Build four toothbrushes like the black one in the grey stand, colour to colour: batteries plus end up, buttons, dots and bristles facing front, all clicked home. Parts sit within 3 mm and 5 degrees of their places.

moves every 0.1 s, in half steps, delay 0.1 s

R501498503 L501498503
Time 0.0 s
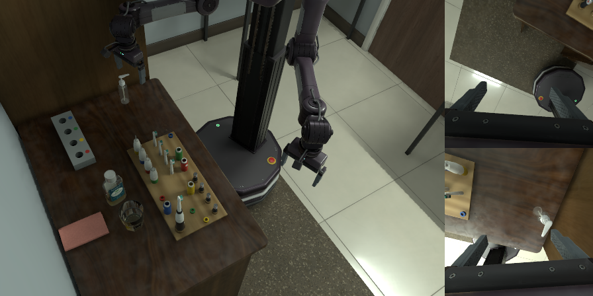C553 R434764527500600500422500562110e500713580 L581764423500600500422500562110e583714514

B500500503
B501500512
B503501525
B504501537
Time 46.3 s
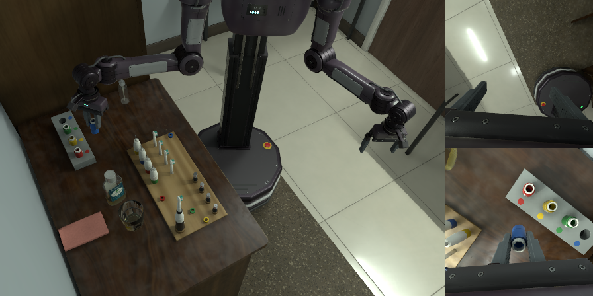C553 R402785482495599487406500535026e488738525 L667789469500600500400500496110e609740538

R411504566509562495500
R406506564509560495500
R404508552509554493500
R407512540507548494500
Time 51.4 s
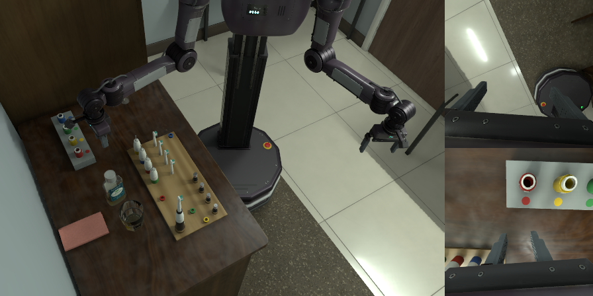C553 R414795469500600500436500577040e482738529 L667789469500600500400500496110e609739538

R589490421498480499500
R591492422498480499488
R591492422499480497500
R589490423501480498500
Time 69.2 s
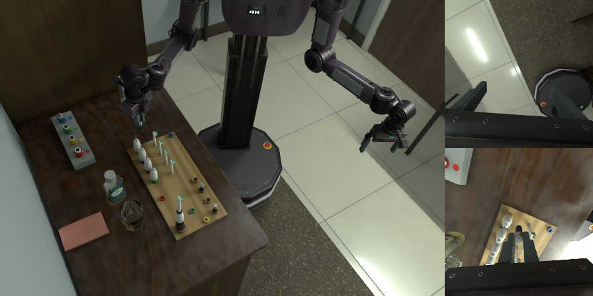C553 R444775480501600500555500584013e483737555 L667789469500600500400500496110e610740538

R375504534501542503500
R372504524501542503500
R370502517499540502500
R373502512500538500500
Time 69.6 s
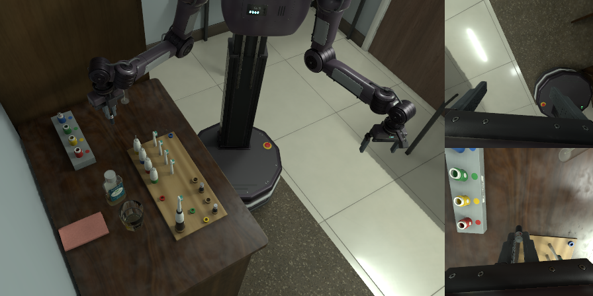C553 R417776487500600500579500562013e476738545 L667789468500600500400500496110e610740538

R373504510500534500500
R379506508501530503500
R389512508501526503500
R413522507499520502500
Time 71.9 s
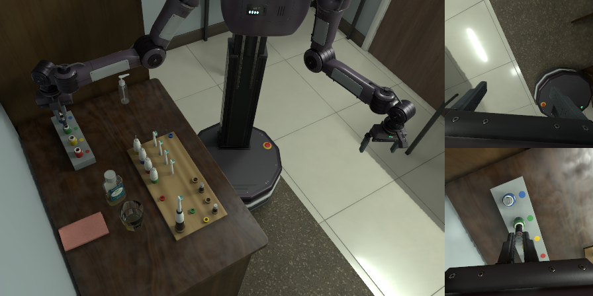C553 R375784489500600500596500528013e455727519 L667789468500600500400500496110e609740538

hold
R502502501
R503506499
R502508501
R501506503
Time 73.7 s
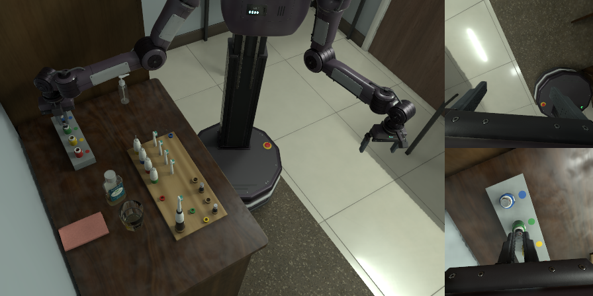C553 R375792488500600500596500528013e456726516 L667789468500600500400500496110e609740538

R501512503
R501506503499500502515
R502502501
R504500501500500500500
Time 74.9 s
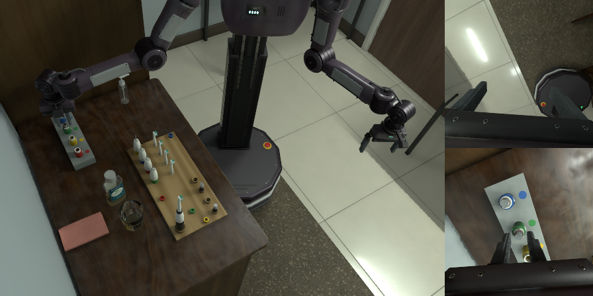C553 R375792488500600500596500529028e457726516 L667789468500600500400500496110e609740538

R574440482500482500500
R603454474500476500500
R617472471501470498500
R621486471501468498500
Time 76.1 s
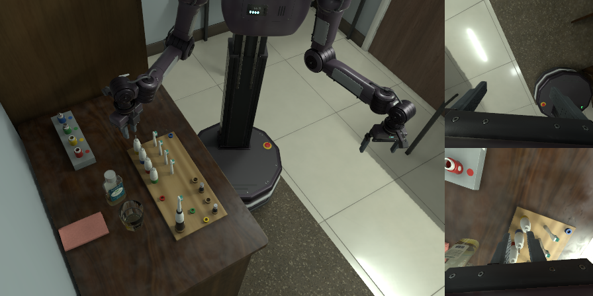C553 R442779468499600500553500585028e479738544 L667789469500600500400500496110e610740538

R612500441500458500500
R608500440500458500500
R605502436499460497500
R604504434499462497500
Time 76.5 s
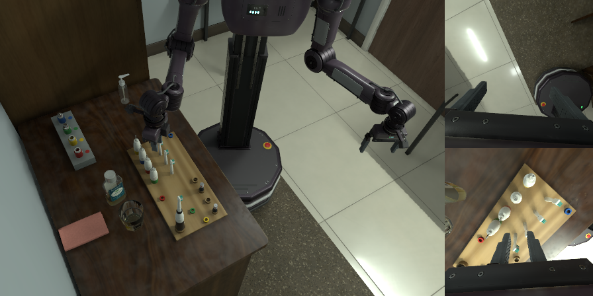C553 R467780456499600501524500597028e480739540 L667789468500600500400500496110e610740538

R604508434498464499500
R602514433498468499500
R593526438500472500500
R582538446500476500500
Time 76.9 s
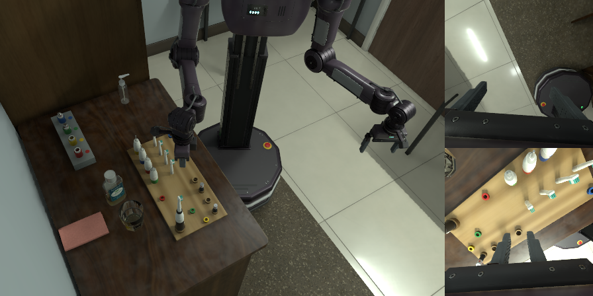C553 R490782441500600500497500600028e485739528 L667789468500600500400500496110e609740538

R558548463498482499500
R535550477498488499500
R516540491498492499500
R505526498498496499500
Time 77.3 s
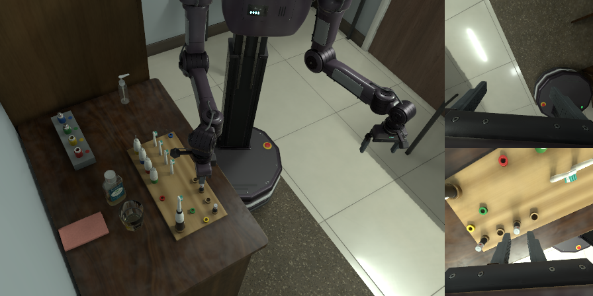C553 R504792432499600501482499598028e494738520 L667789468500600500400500496110e609740538

R500512500498498499500
R497502501
hold
R497500501
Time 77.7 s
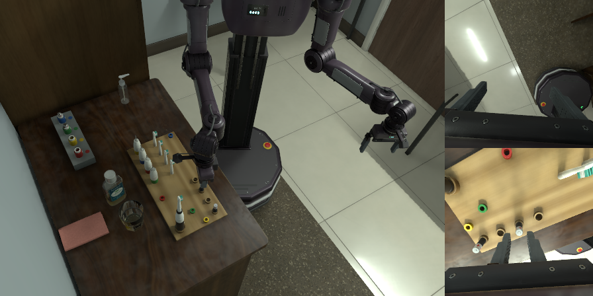C553 R505795432500600500480500598028e496738520 L667789469500600500400500496110e609740538

hold
hold
R497506501
R497514503
R497518503
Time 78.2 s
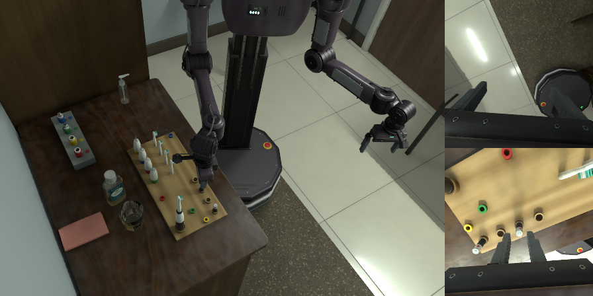C553 R504796432500600500480500598028e496738520 L667789468500600500400500496110e609740538

R499518502
R499514502
R497508501500500500472
hold
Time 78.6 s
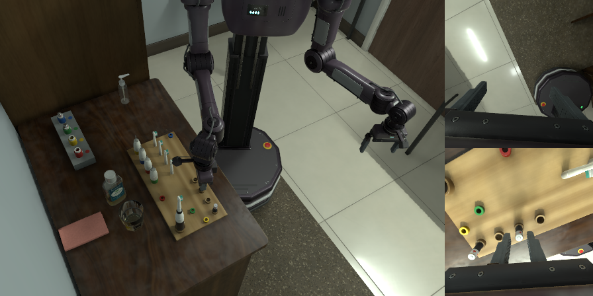C553 R504800432500600500480500598028e498737520 L667789468500600500400500496110e609740538

hold
hold
hold
hold
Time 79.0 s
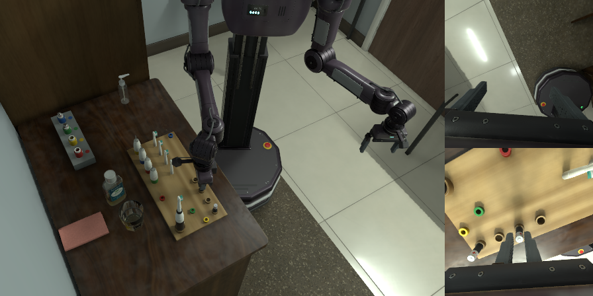C553 R504801432500600500480500598013e498737520 L667789468500600500400500496110e609740538

R499498502
R499486502
R496470500
R474462494500504500500
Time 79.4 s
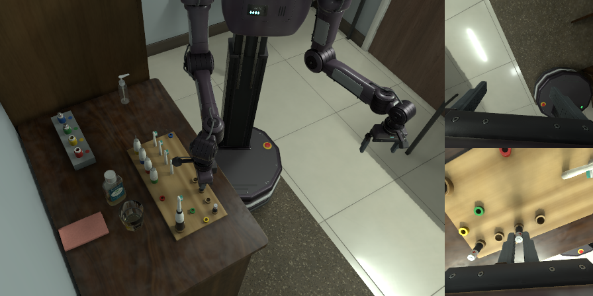C553 R504799432500600500480500598013e498737520 L667789468500600500400500496110e609740538

R452464485501508498500
R420472473501514498500
R396480465500520500500
R380484478500526500500
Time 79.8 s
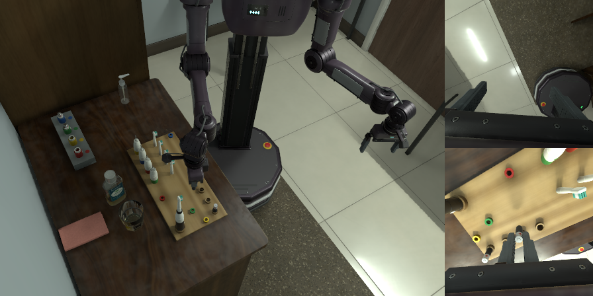C553 R494792428500600500486500599013e494737516 L667789469500600500400500496110e609740538

R376484498500530500500
R378484520499532502500
R379482538499534502500
R383482550500536500500
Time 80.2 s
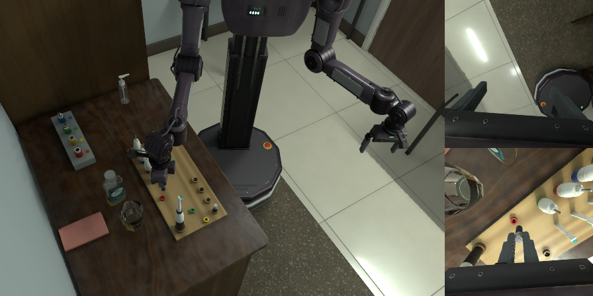C553 R468789426500600500508500600013e488735512 L667789468500600500400500496110e609740538

R387482556500538500500
R391484564499540502500
R394484567501540503500
R395482568502538501500
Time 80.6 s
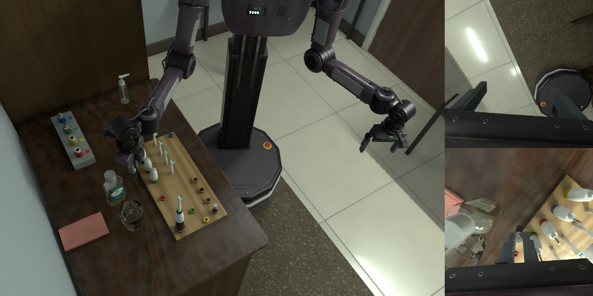C553 R442785438500600500537500593013e481736517 L667789469500600500400500496110e609740538

R393482569500538500500
R393484569500538500500
R395484570502536501500
R395482568502534501500
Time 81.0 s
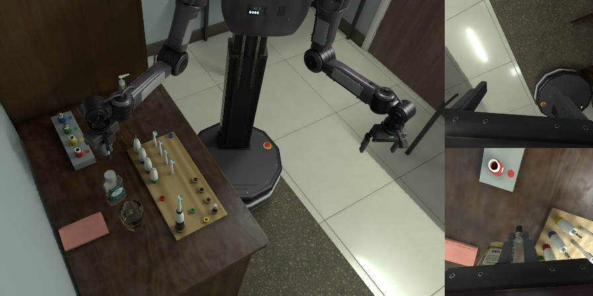C553 R419782453500600500562500578013e473735520 L667789469500600500400500496110e609740538

R395482568500532500500
R401486566499528502500
R408494563501522503500
R426508550501516503500
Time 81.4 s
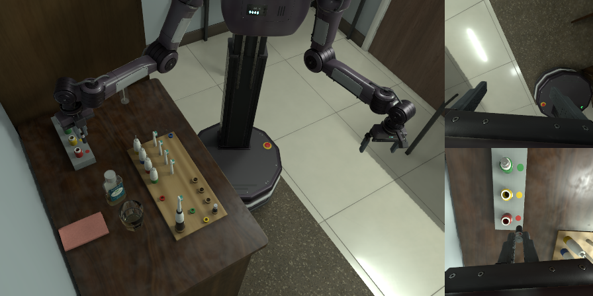C553 R396779467501600500579500561013e464731520 L667789468500600500400500496110e609740538

R447518535499512502500
R472522521500508500500
R490518509
R499510504
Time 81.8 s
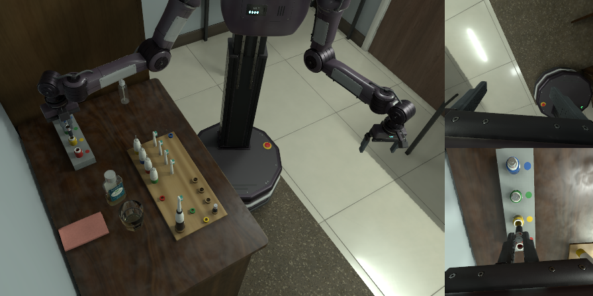C553 R383782475501600500585500553013e459728517 L667789468500600500400500496110e609740538

hold
hold
R503502503499502504500
R503508503
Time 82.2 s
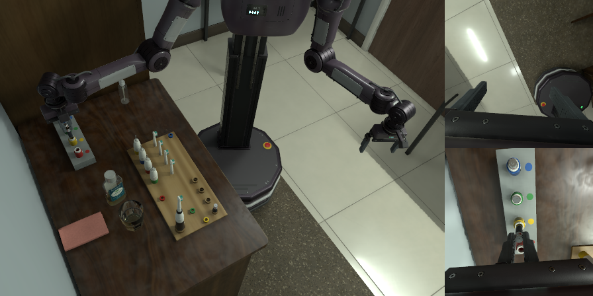C553 R382784475500600500585500553013e459728517 L667789468500600500400500496110e609740538

R503508503497500503500
R502504501
R502504501500500500500
R502504501
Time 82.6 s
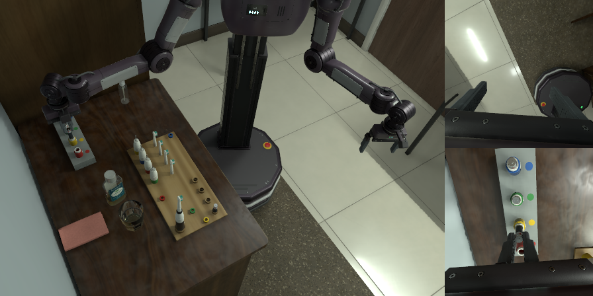C553 R383786476498600498585502552013e461729516 L667789468500600500400500496110e609740538

R502504501
R502504501
hold
R501498503
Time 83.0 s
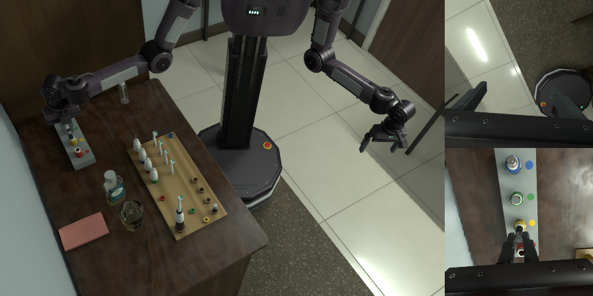C553 R383787475498600499585502552013e461729516 L667789468500600500400500496110e609740538

hold
hold
R503506503
R503514503
R502520501
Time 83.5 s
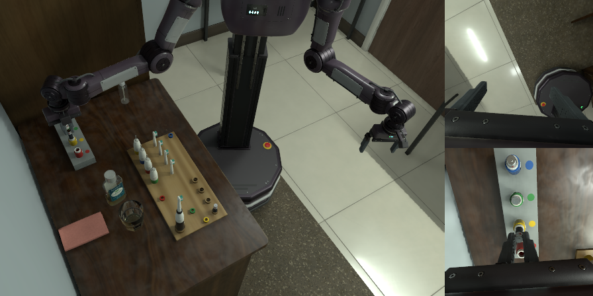C553 R383789476498600499585502552013e461729516 L667789468500600500400500496110e609740538

R502524501
R502522501
R501518503
R501512503
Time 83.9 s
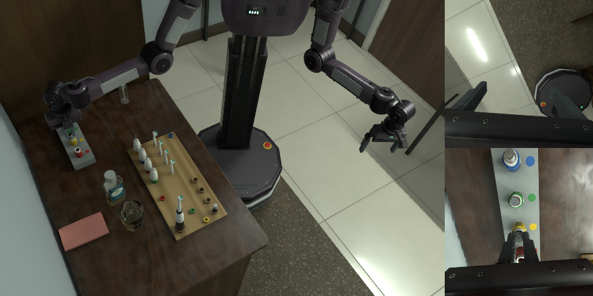C553 R383794475499600499585502552013e462728514 L667789468500600500400500496110e609740538

R501508503500500500515
hold
hold
hold
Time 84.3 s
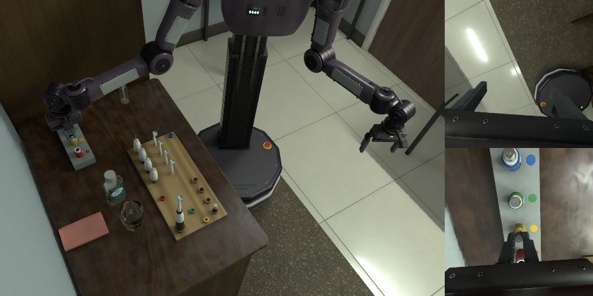C553 R383796475499600499585502552015e462728513 L667789468500600500400500496110e609740538

hold
hold
R504496501
R504484501
R504470501500498500500
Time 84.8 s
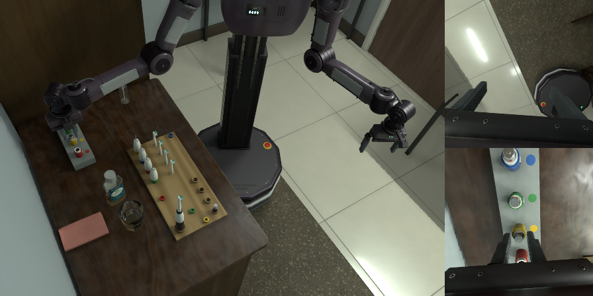C553 R383795475499600499585502552028e462728513 L667789468500600500400500496110e609740538

R516450498500492500500
R536436491500486500500
R568442482502478501500
R595454473502470501500
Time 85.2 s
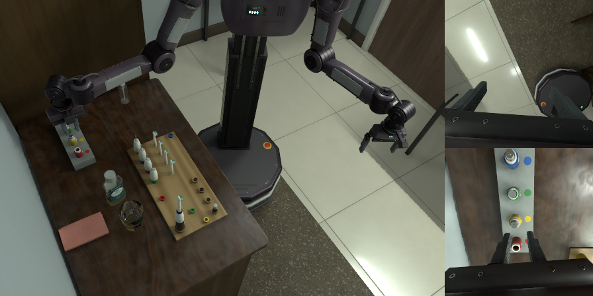C553 R388784474498600499581502558028e463730518 L667789468500600500400500496110e609740538

R609470468502462501500
R617484467502458501500
R619494466502456501500
R617498465502452501500
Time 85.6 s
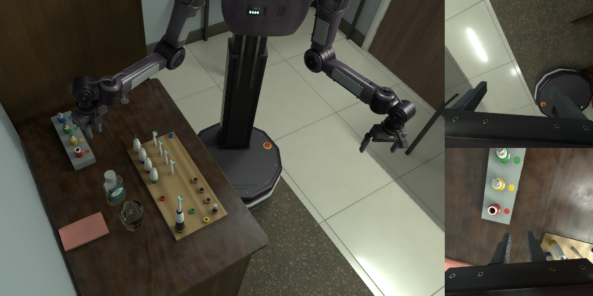C553 R412779467496600500561502579028e471736529 L667789468500600500400500496110e609740538

R615500464502450501500e536512527
R614502461502448501500
R614502457501446503500
R613502454501444503500
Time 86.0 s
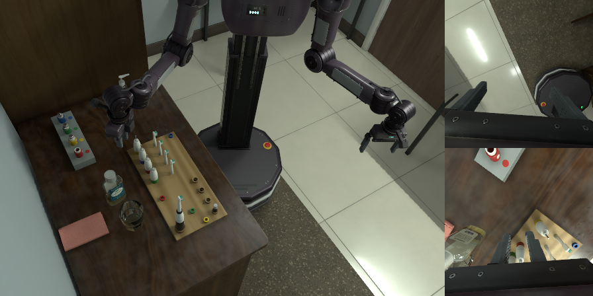C553 R437779458495600500527501596028e478738536 L667789469500600500400500496110e609740538

R610500451501444503500
R607500448501444503500
R606500445499446502500
R605500441499446502500
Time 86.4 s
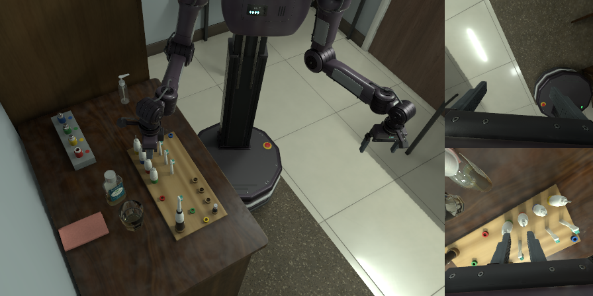C553 R461779447492600499484500599028e480739535 L667789468500600500400500496110e609740538

R602502437499446502500
R599500434497448503500
R599502434497450501500
R600504432497452501500
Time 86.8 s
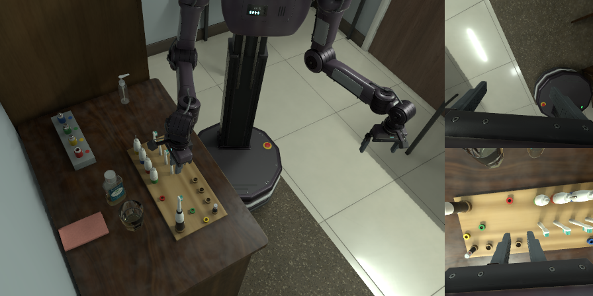C553 R484780433491599494447500585028e483738527 L667789468500600500400500496110e609740538

R598508431497454501500
R596514433497458501500
R586528440497464501500
R574540450497470501500
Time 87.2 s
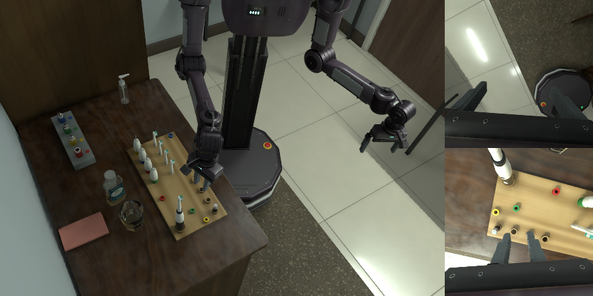C553 R506783418492599491422499562028e491736513 L667789468500600500400500496110e609740538

R553546465498478499500
R532546478496486499500
R514538493496490499500
R503524499
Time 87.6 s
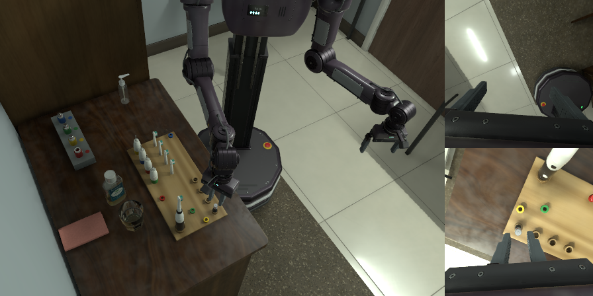C553 R517793411493599488413499549028e497732505 L667789468500600500400500496110e609740538

R497510501
R497502501500500500500
hold
hold
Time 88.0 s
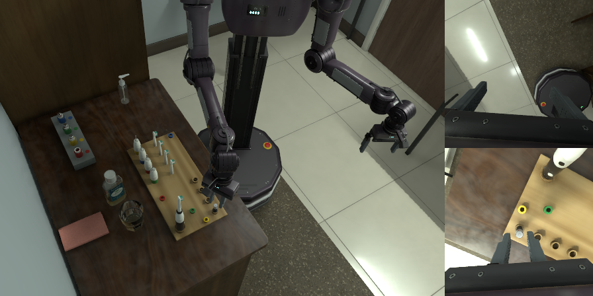C553 R517795411493599488412500548028e498732505 L667789469500600500400500496110e609740539

hold
hold
R495498502
R493498502
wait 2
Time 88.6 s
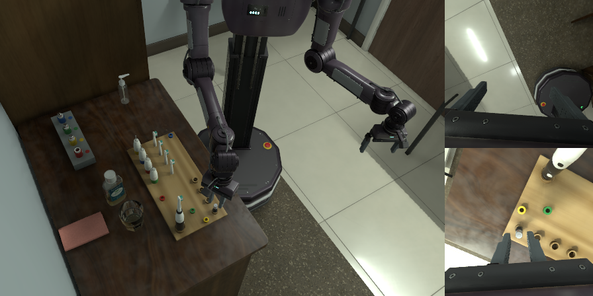C553 R516795411493599488412500548028e498732505 L667789468500600500400500496110e609740538

hold
R499506504
R500514504
R501520503
R499518502
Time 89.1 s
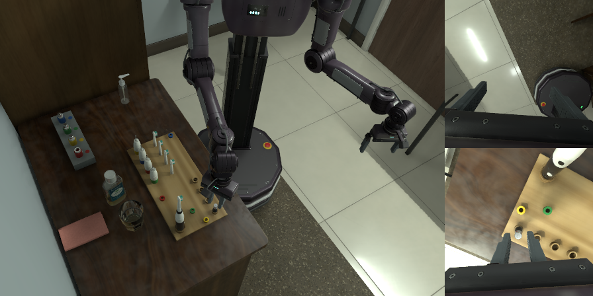C553 R516797411493599488412499548028e498732505 L667789468500600500400500496110e609740538

R499514502
R499508502500500500472
hold
hold
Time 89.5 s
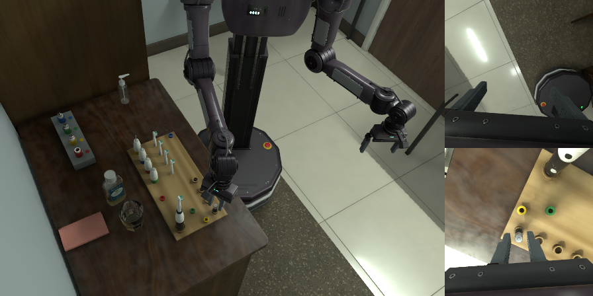C553 R516800411493599488412499548028e498732505 L667789468500600500400500496110e609740538

hold
hold
hold
hold
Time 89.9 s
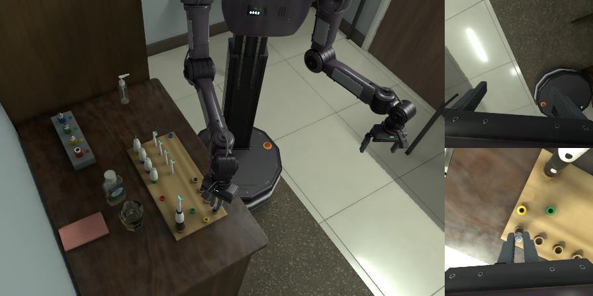C553 R516800411493599488412499548013e498732505 L667789468500600500400500496110e609740538

hold
R497496501
R497486501
R499468502
R499442504500504500500
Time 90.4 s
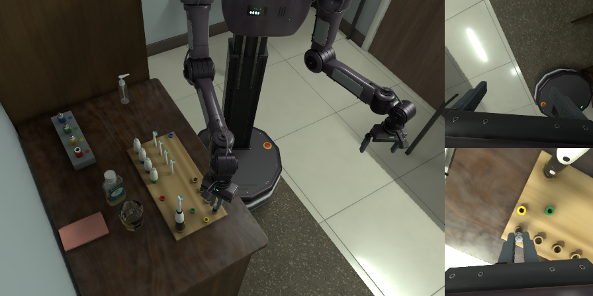C553 R516798411493599488412499548013e498732505 L667789468500600500400500496110e609740538

R491420505500508500500
R474420511501510498500
R451430521501514498500
R420448533500518500500
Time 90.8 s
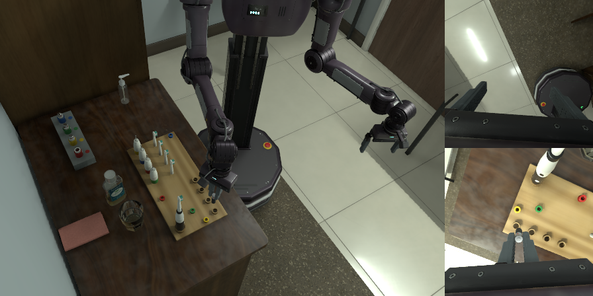C553 R513782412493599488415500553013e496733506 L667789468500600500400500496110e609740538

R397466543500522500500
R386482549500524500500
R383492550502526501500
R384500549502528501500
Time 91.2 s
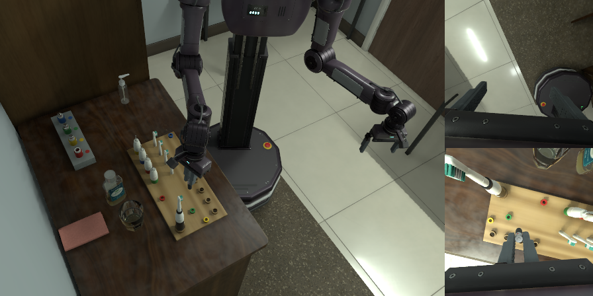C553 R491776421491599489426501567013e488736515 L667789469500600500400500496110e609740538

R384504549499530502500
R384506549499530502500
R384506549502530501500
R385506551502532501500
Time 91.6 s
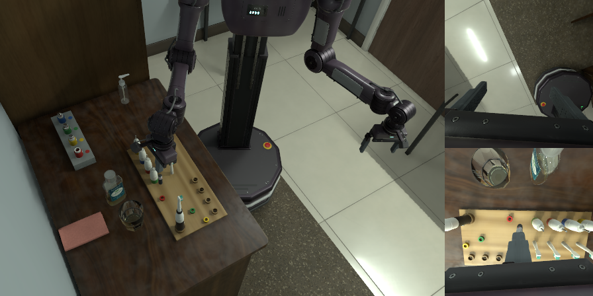C553 R465777432489599492443500582000e482738524 L667789468500600500400500496110e609740538

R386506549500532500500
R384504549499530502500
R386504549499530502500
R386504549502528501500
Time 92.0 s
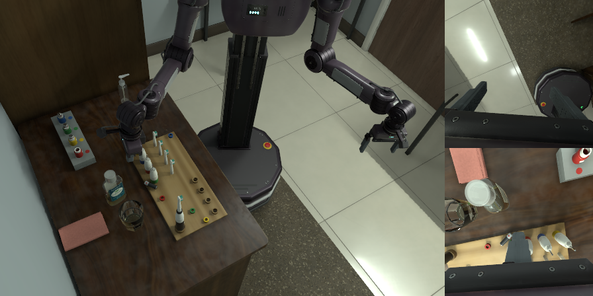C553 R439778442487599495463500593000e479738527 L667789468500600500400500496110e609740538

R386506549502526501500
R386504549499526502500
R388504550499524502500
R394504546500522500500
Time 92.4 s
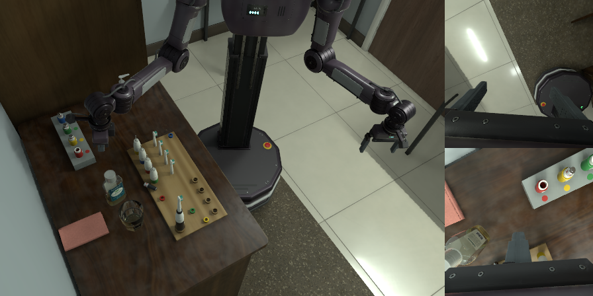C553 R414780452486599498483500599000e475737526 L667789468500600500400500496110e609740538

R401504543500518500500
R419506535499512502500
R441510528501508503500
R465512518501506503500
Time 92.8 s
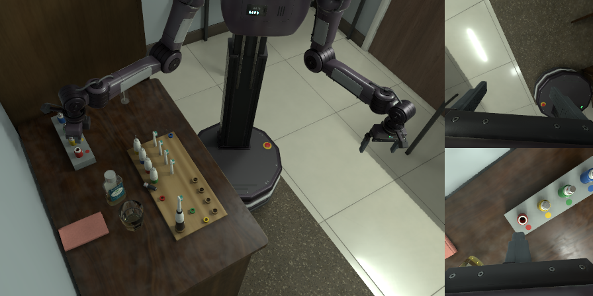C553 R394781461487599499495500600000e468734522 L667789468500600500400500496110e609740538

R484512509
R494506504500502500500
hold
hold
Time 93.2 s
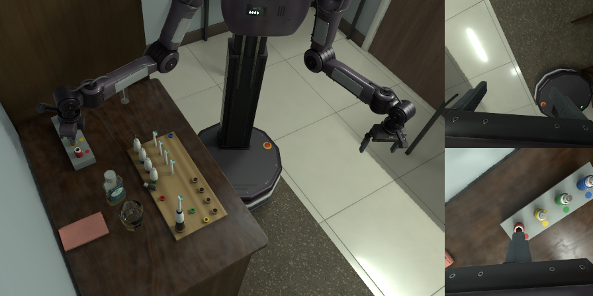C553 R390784462487599500498500600000e466732520 L667789468500600500400500496110e609740538

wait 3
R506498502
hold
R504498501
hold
